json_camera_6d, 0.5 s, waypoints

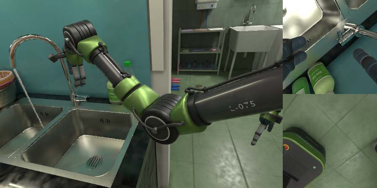R 580 199 749, 7 87 49, 81 -34 48, 126, tips 0 -75 146, 12 74 147, -12 74 147. L -277 -69 644, -25 68 69, -57 -68 46, 66, tips 0 42 146, 12 -41 147, -12 -41 147. Camera 1270, -8 -88 -48
{"right": {"position": [0.580, 0.199, 0.749], "rotation": [-0.584, -0.363, 0.726, 0.809, -0.339, 0.481], "gripper": 0.126, "thumb": [0.000, -0.075, 0.146], "index": [0.012, 0.074, 0.147], "middle": [-0.012, 0.074, 0.147]}, "left": {"position": [-0.277, -0.069, 0.644], "rotation": [-0.782, 0.272, -0.561, -0.569, -0.678, 0.465], "gripper": 0.066, "thumb": [0.000, 0.042, 0.146], "index": [0.012, -0.041, 0.147], "middle": [-0.012, -0.041, 0.147]}}

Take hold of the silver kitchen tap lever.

{"right": {"position": [0.580, 0.199, 0.749], "rotation": [-0.584, -0.363, 0.726, 0.809, -0.339, 0.481], "gripper": 0.126, "thumb": [0.000, -0.075, 0.146], "index": [0.012, 0.074, 0.147], "middle": [-0.012, 0.074, 0.147]}, "left": {"position": [-0.288, -0.035, 0.692], "rotation": [-0.782, 0.272, -0.561, -0.569, -0.678, 0.465], "gripper": 0.052, "thumb": [0.000, 0.034, 0.146], "index": [0.012, -0.033, 0.147], "middle": [-0.012, -0.033, 0.147]}}
